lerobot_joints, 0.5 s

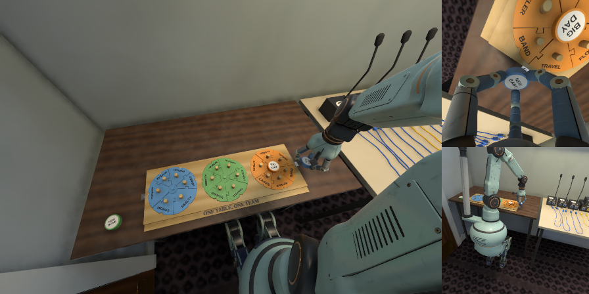R joints 37 -3 130 10 43 -49, 258 -194 854, 1 -1 -100, 100 9 1, 38, tips 0 -26 145, 24 15 146, -23 14 146. Torso joints 121. Base. Head -12 56. Camera 59 195 1358, 55 -12 -83, -21 -98 0
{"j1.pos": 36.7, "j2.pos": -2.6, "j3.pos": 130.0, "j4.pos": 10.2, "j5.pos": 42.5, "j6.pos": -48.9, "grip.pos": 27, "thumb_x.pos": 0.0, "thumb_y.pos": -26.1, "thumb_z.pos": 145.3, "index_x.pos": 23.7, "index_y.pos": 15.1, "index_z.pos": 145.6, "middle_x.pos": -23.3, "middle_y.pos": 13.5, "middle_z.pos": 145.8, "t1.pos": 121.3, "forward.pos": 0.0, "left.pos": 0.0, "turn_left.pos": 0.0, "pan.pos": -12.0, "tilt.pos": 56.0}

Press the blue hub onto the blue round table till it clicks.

{"j1.pos": 11.5, "j2.pos": -10.6, "j3.pos": 137.6, "j4.pos": 3.8, "j5.pos": 41.0, "j6.pos": -3.6, "grip.pos": 16, "thumb_x.pos": 0.0, "thumb_y.pos": 1.0, "thumb_z.pos": 131.7, "index_x.pos": -9.3, "index_y.pos": -7.9, "index_z.pos": 122.6, "middle_x.pos": 9.7, "middle_y.pos": -4.5, "middle_z.pos": 123.8, "t1.pos": 121.3, "forward.pos": 0.0, "left.pos": -0.1, "turn_left.pos": 0.0, "pan.pos": -12.0, "tilt.pos": 56.0}
